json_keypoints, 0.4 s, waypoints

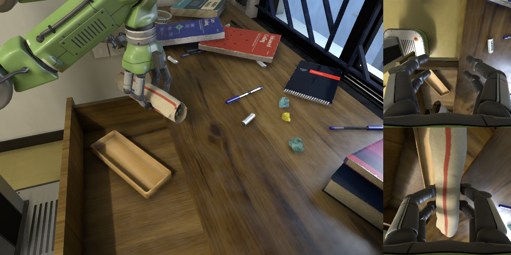R 513 -122 886, 0 0 -100, 84 54 0, 15, tips 18 -15 146, 18 16 146, -18 15 146, -18 -15 146. L 498 163 916, 0 0 -100, 100 0 0, 72, tips 18 44 147, 18 -44 147, -18 -44 147, -18 44 147. Base. Camera 463 -618 1256, 22 69 -69, 95 -30 0
{"right": {"points": [512.8, -122.3, 1006.0, 497.7, -131.9, 886.0, 527.4, -112.7, 886.0], "thumb": [18.4, -14.9, 146.1], "index": [18.4, 16.4, 145.6], "middle": [-18.4, 15.4, 145.6], "ring": [-18.4, -15.2, 145.6]}, "left": {"points": [498.2, 163.3, 1035.7, 544.2, 162.9, 915.7, 452.0, 163.2, 915.7], "thumb": [18.1, 44.1, 146.6], "index": [18.4, -44.1, 146.8], "middle": [-18.4, -43.6, 146.7], "ring": [-18.4, 43.6, 146.6]}, "base": [0.0, 0.0, 0.000]}

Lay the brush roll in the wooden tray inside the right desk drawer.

{"right": {"points": [512.6, -122.5, 1006.3, 503.7, -128.1, 886.3, 521.2, -116.7, 886.3], "thumb": [18.4, -13.0, 145.5], "index": [18.4, 12.7, 144.5], "middle": [-18.4, 12.5, 144.6], "ring": [-18.4, -13.0, 144.9]}, "left": {"points": [497.9, 163.2, 1035.9, 543.7, 162.8, 915.9, 451.8, 163.1, 916.0], "thumb": [18.1, 43.5, 146.6], "index": [18.4, -43.6, 146.8]}, "base": [-15.9, 0.1, 0.000]}
